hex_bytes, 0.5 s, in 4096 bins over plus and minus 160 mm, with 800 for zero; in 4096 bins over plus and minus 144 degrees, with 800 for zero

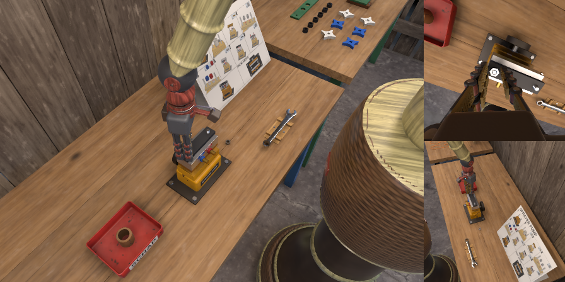R -74 709 506, -1 100 0, 19 0 98, 25. Camera 902, 0 80 60, 100 0 0

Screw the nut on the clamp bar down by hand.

8058018018008014ACCEB
